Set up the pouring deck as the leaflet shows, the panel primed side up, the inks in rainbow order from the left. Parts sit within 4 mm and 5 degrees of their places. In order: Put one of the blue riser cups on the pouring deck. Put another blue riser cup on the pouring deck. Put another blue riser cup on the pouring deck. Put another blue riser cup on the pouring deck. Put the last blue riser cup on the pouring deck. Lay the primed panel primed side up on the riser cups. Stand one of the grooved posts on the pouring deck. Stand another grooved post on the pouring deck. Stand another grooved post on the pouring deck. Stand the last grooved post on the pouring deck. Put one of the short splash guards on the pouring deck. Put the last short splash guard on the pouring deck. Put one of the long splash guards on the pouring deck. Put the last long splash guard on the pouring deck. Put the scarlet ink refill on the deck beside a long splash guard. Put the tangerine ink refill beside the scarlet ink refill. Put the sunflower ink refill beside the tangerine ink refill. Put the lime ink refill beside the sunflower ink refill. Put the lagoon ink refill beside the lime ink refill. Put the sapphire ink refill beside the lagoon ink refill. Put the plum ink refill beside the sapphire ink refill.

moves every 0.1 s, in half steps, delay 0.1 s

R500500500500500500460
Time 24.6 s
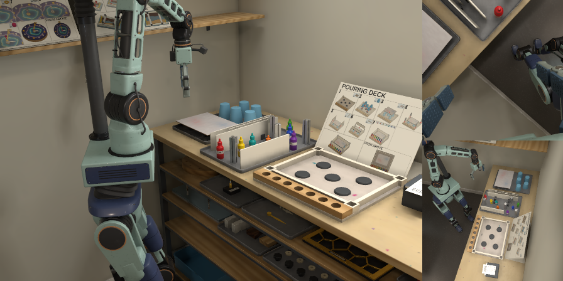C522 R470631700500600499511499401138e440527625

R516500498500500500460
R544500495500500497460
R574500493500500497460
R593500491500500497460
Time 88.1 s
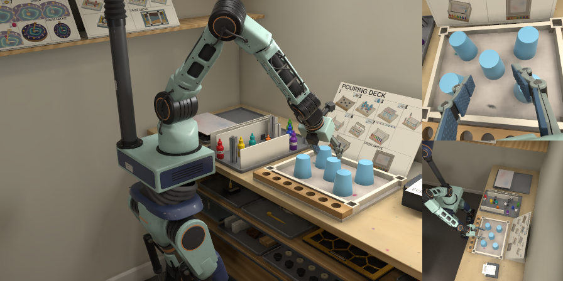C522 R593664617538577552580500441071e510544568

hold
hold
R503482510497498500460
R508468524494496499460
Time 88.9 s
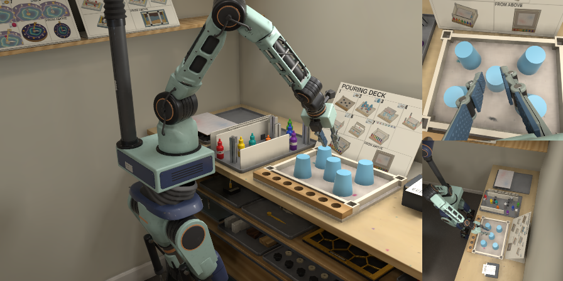C522 R599659630539581544584489447024e512540580

R544500550470496480500
R546498546471498477500
R544500540471500477500
R541498542472500476500
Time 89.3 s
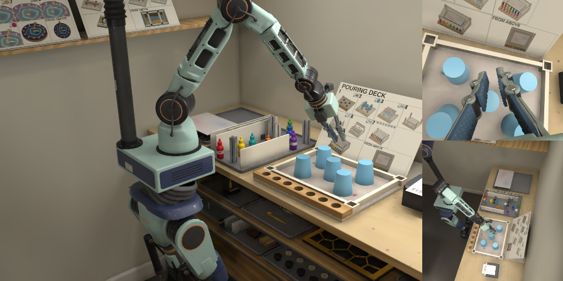C522 R609660641550582527582465455018e516538600

R536498543475500473500
R534498542474500472500
R532500546474500472500
R527500554476498471500e495526595
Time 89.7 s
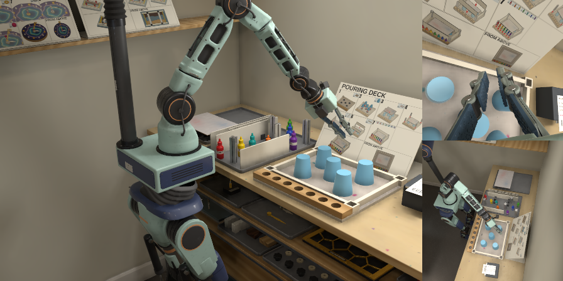C522 R617659650565575512574442464018e516540622

R518500559478498469500e497530584
R512500563479496468500e496532582
R501500579482494469500e492536580
R492502588485492469500
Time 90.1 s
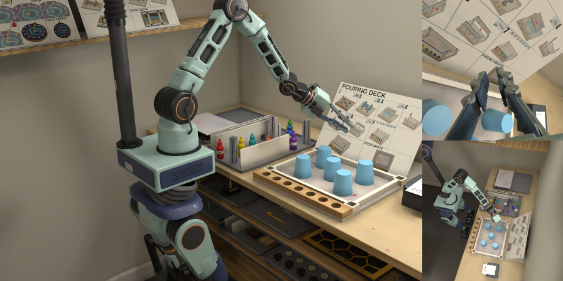C522 R621659664580560504559423477018e515545642

R481500596486490471500
R472500600487488472500
R465500600489486478500
R457500596493486483500
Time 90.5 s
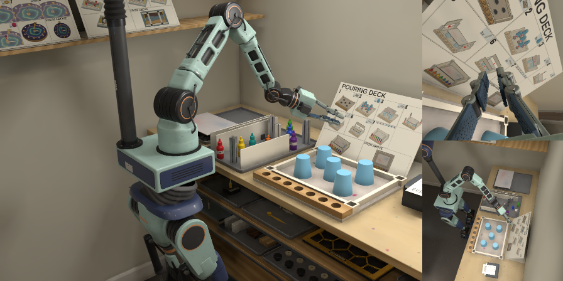C522 R616659686590542506543410490018e512554658

R447498593495486489500e475516533
R440500591495484494500e475508526
R438500585498486497500
R430502584497486500500
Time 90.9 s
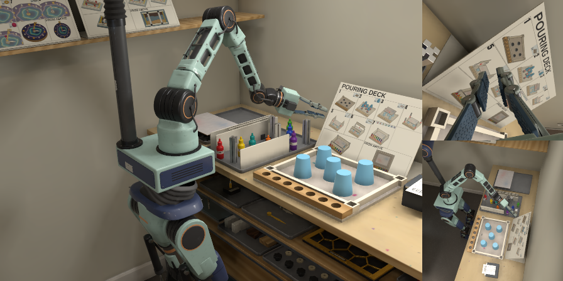C522 R604658706592536515536407499018e506558666

R424502578497488502500
R422500572497490502500
R416500569497490502500
R415500563497492502500
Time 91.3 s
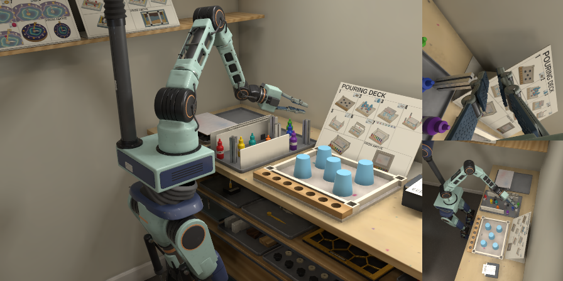C522 R588659723590537521537407504018e497558671

R409500559498492504500
R407500553498494504500
R404500548497494502500
R404502541497494502500
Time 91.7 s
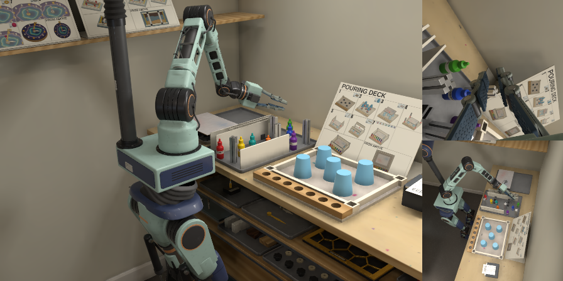C522 R570659734588540525539408507018e487557673

R397504538
R398504533497496502500
R397506528497496502500e468502506
R396506524498496501500
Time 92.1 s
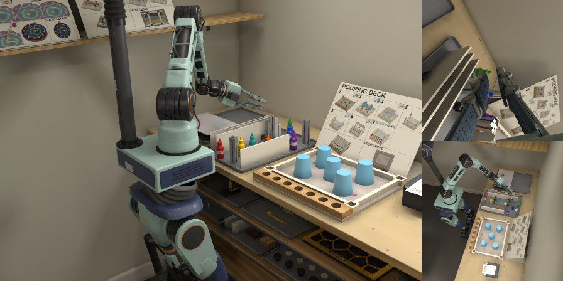C522 R545659743586542528540409512018e478556675

R397510518498494501500
R396512517498494501500
R395512515498494501500
R395514512500492500500
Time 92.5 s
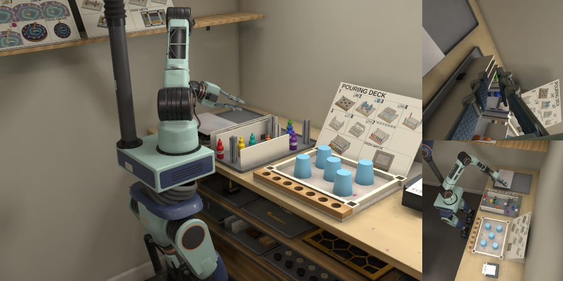C522 R522661747585543531541410514018e470558677

R394516511500492500500
R395516510499490498500
R393518509499488498500
R396520507500488497500
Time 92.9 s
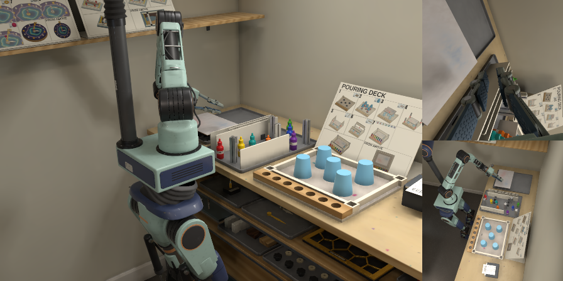C522 R499665749583543537539410517018e460561679

R396522507503486498500
R393526506503484498500
R398526506502482496500
R399532505502480496500
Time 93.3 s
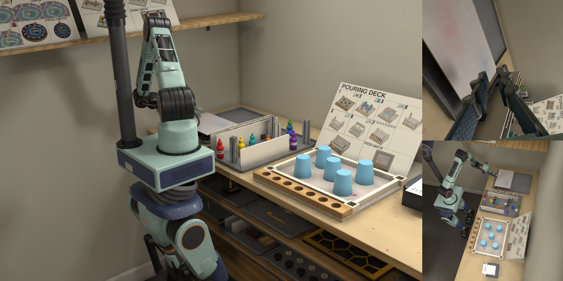C522 R476670751579540546535409520018e449566680

R418546503502484496500
R440560502500488497500
R476558508502492499500
R507544512
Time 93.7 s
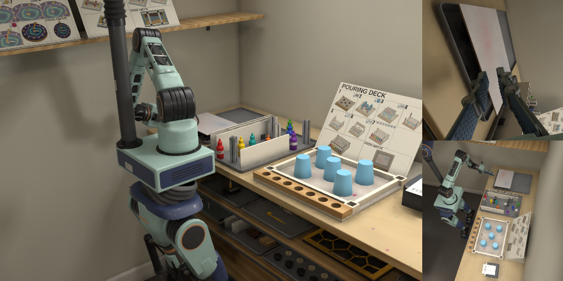C522 R460680752575538555530407523018e439576683

R514524509
hold
hold
hold
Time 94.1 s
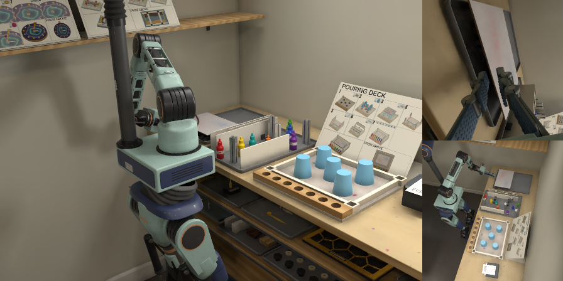C522 R461685753574537556530407522018e438581685

R512504509
R523510515
R529514519500502500500
R526512518
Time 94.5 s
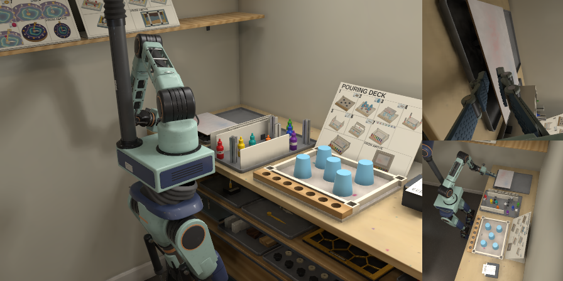C522 R465686755574538555530407522018e439581686

R522512516502500496500
R519508513507500490500
R513504511513500483500
R508502507518500477500
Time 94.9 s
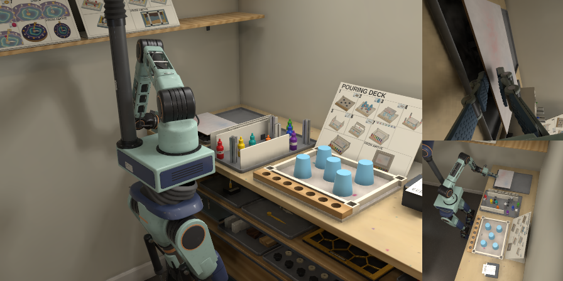C522 R469688759577532556526405519018e440586688

R505498504520498473500
R504496502518498474500
R501494502511500485500
hold
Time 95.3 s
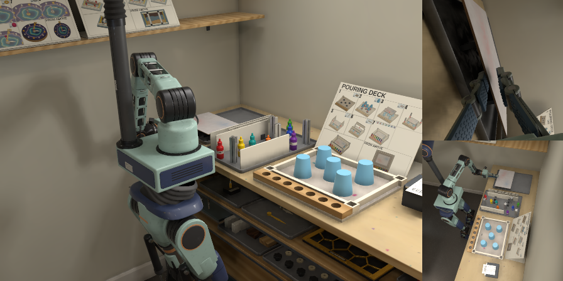C522 R470688759580510559508401506018e433599688

hold
hold
R500500500500500500482
hold
hold
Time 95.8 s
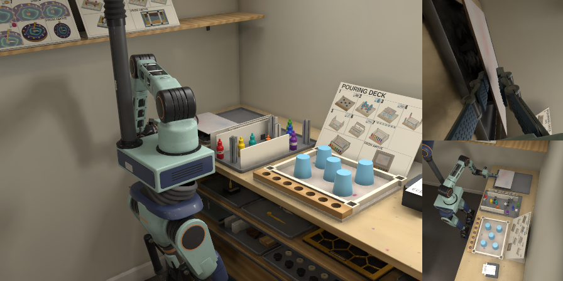C522 R470687760580509559507400506018e432600688

hold
hold
hold
hold
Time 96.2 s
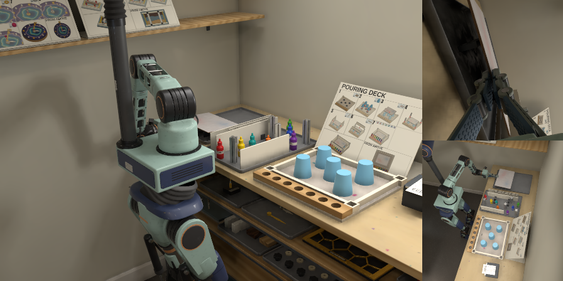C522 R470687760580509559507400506004e432600688

Re511500505
Re525502511
R502500499e532504514
R502486499503500498500e520498507
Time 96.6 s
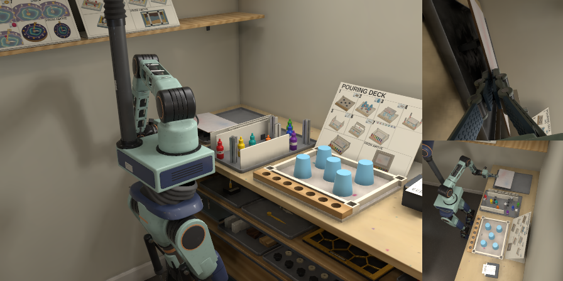C522 R470687760580509559507400506004e435601689

R500464500505500494500e504486499
R500438500508500491500
R500418500509500488500
R504402499
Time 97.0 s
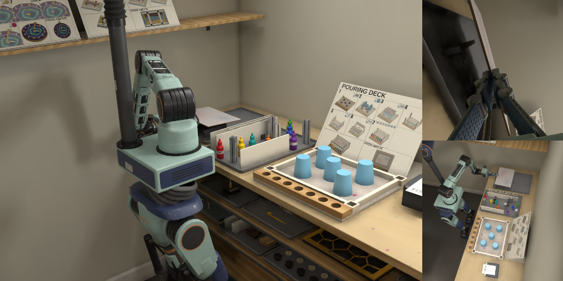C522 R470678759580503560503400502004e437597690

R509394496
R533406484502502499500
R562430469
R585462460
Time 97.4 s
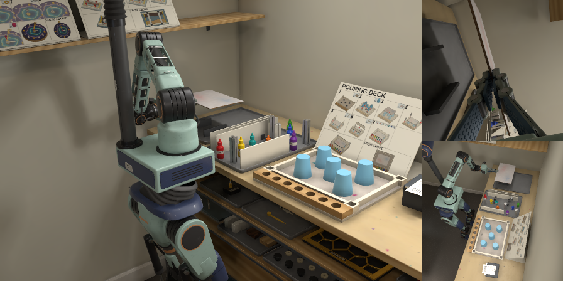C522 R475658757580501560501400501004e440579685

R595486453
R598498451
R599500452
R601500451
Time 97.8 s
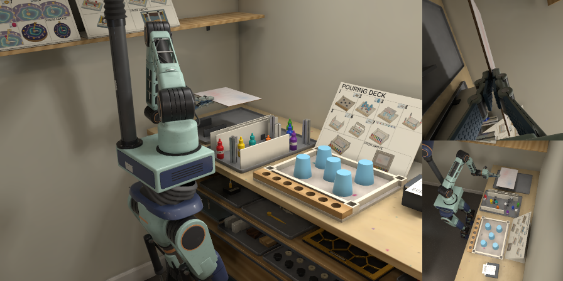C522 R496655747580501560501400500004e449570683

R601500448
R598498451502500499500
R599500449e552496504
R598500451500502497500
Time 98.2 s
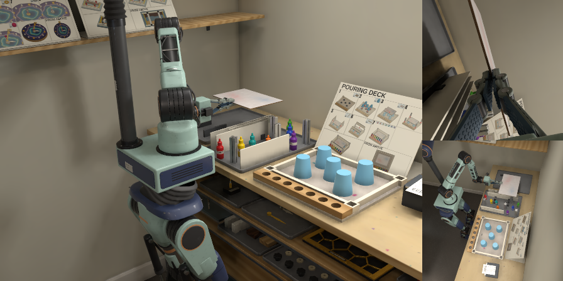C522 R518655736580501561501400500004e458567683

R597498453
R599500449
R597500446
R593500441
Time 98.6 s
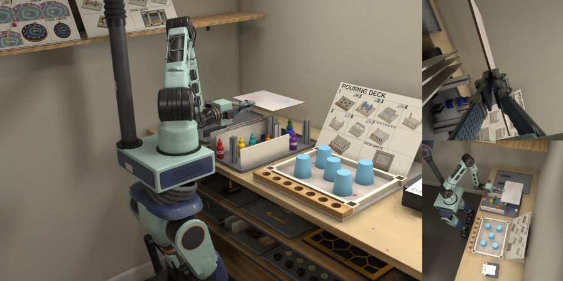C522 R537655726580500560500400500004e470567683

R591500438
R589500432e566512499
R587498429
R582498425
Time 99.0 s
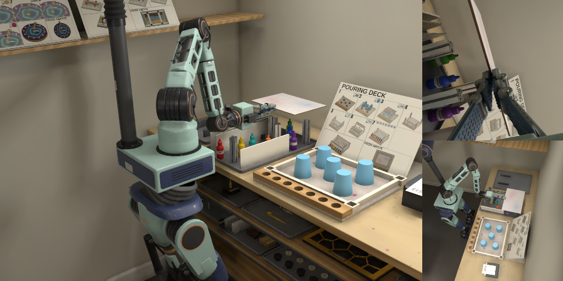C522 R559655711580500560500400500004e483569684

R578498423502500499500
R574500418
R572500415
R564498411
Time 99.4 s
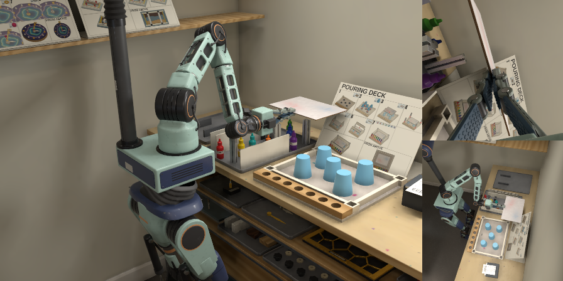C522 R576655694579500561500400500004e497574682

R557498406
R549500402499500498500
R542500398e583532461
R530500392e588530451
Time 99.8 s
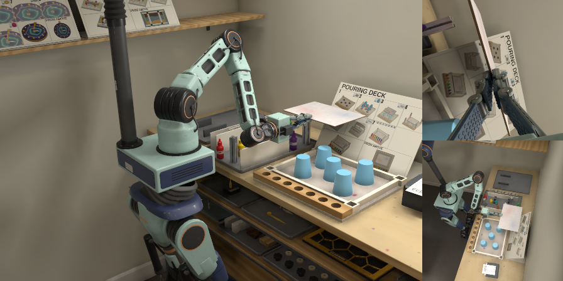C522 R588655673579501561500400501004e512581678

R520500391e581534448
R509506411500502500500e590492407
R501500444502502499500e586446370
R499490461e558450390
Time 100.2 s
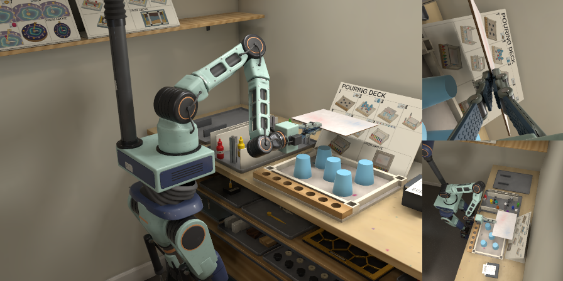C522 R591656652580501560501400500004e532585664

R498492467e538470417
R498498467e533480424
R498500460e529484422
R487500435e536484384
